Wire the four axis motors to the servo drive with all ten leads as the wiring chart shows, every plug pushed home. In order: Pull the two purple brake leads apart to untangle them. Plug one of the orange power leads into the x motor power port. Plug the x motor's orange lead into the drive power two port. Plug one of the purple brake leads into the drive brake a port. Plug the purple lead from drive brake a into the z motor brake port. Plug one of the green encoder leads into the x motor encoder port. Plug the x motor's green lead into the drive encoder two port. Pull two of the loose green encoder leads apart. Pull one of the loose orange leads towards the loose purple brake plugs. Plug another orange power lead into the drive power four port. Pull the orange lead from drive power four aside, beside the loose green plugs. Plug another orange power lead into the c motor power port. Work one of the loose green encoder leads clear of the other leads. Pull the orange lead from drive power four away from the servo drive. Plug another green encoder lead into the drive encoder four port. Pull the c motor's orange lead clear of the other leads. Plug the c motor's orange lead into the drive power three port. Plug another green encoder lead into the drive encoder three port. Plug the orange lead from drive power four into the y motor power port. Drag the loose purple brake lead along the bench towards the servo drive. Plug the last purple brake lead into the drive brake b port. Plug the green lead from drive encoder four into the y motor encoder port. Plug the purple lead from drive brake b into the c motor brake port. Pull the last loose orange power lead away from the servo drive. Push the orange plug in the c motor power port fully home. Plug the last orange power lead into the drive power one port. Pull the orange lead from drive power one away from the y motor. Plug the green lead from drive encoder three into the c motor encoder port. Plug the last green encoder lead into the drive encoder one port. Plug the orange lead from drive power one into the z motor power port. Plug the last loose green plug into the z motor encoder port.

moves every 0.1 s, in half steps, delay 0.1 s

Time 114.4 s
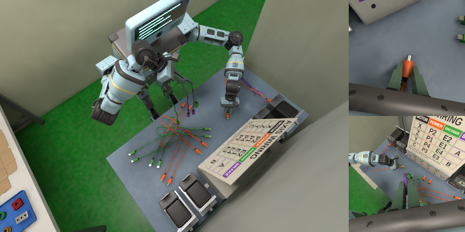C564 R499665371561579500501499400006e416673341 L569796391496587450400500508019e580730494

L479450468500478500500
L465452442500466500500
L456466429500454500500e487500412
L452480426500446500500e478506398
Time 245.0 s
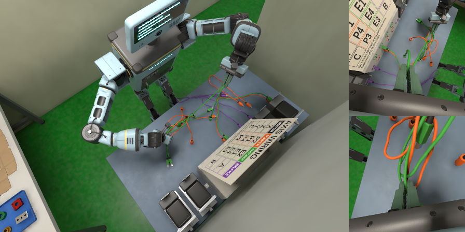C564 R470780354520588543590501457005e383721335 L547699384471589463421500562004e575683473

L496500501
L487502501
L477502503
L467504502
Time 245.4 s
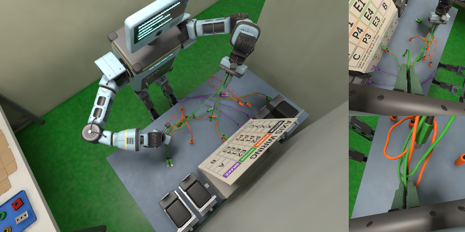C564 R470780354520588543590501457005e383721335 L546699384471589463421500561004e575683473

L460506503e497494497
L458506502e496492499
L458506504e497494497
L458502504e495490495
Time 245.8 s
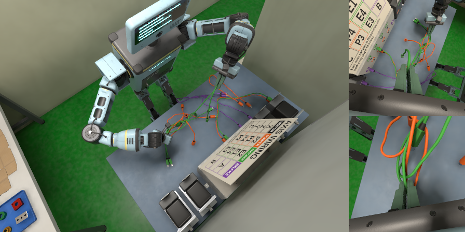C564 R470781354519588543590501457005e383722335 L536701385472589464421500561004e574682472

L460506503
L463506501
L471506501
L483502502
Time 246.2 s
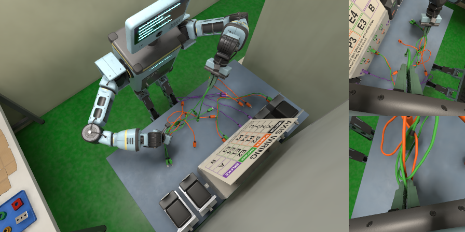C564 R470780354519588543590501457005e383722335 L529702385472589464421500561004e573681471

L493500502
hold
hold
hold
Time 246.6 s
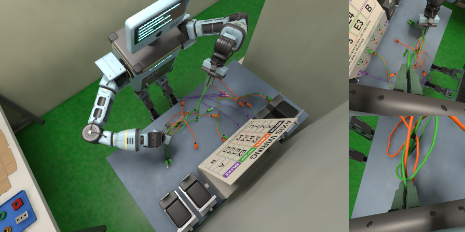C564 R470780354519588543590501457005e383722335 L526703386472589464421500562004e573681471

hold
hold
hold
hold
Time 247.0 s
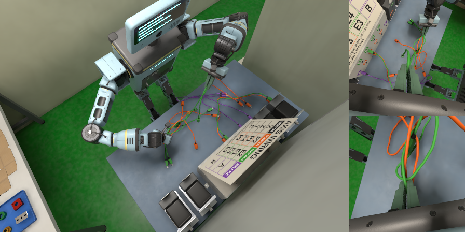C564 R470780354519588543590501457005e383722335 L526703386471589464421500562004e573681471

hold
hold
hold
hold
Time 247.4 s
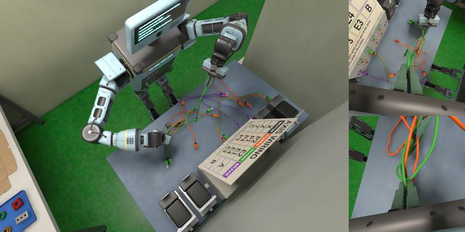C564 R470780354519588543590501457005e383722335 L526703386471589464421500562004e573681471

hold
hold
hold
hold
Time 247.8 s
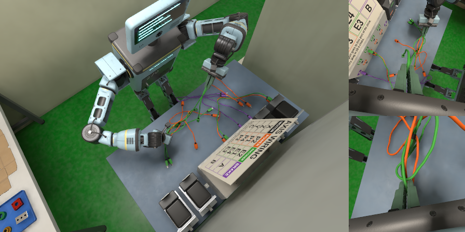C564 R470780354519588543590501457005e383722335 L526703386471589464421500562004e573681471

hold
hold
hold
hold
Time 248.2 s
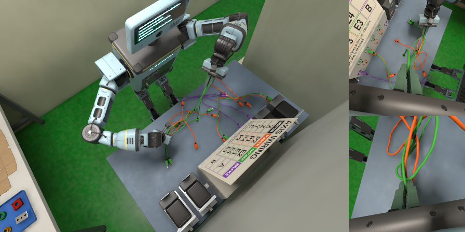C564 R470780354519588543590501457005e383722335 L526703386471589464421500562004e573681471

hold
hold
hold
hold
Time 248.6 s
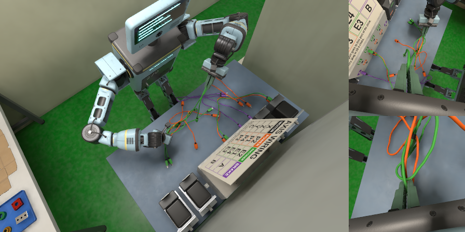C564 R470780354519588543590501457005e383722335 L526703386471589464421500562004e573681471

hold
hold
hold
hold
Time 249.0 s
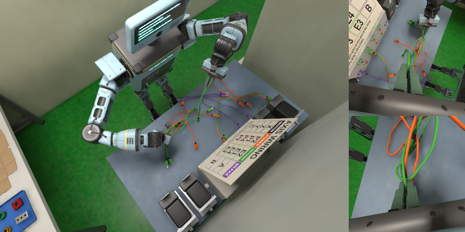C564 R470780354519588543590501457005e383722335 L526703386471589464421500562004e573681471

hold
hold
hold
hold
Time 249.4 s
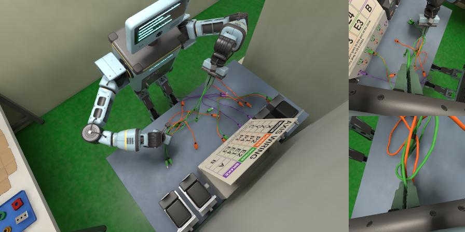C564 R470780354519588543590501457005e383722335 L526703386471589464421500562004e573681471

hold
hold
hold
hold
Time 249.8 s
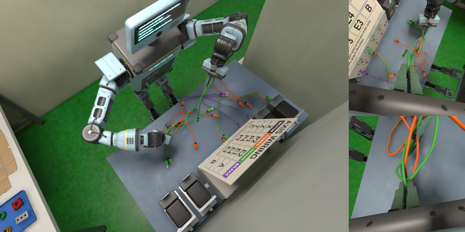C564 R470780354519588543590501457005e383722335 L526703386471589464421500562004e573681471

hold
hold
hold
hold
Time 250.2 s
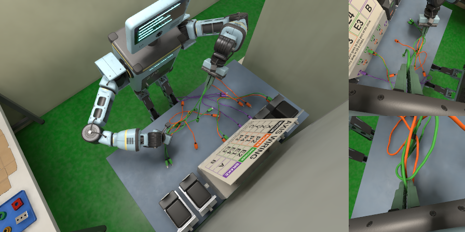C564 R470780354519588543590501457005e383722335 L526703386471589464421500562004e573681471

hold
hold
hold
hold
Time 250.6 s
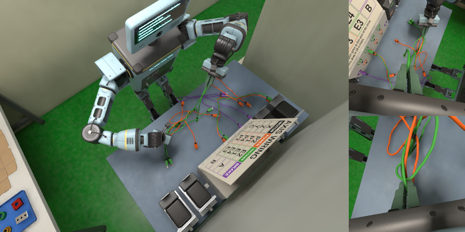C564 R470780354519588543590501457005e383722335 L526703386471589464421500562004e573681471

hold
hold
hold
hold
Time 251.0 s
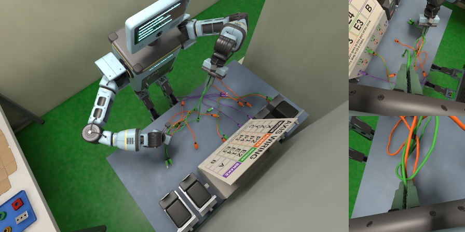C564 R470780354519588543590501457005e383722335 L526703386471589464421500562004e573681471

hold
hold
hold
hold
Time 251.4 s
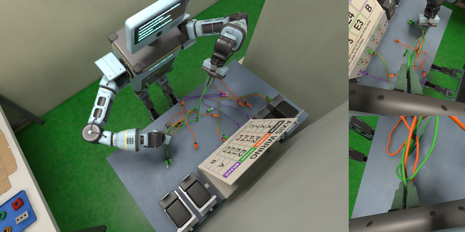C564 R470780354519588543590501457005e383722335 L526703386471589464421500562004e573681471

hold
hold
R495502497 L504498501
R489504493 L508498502
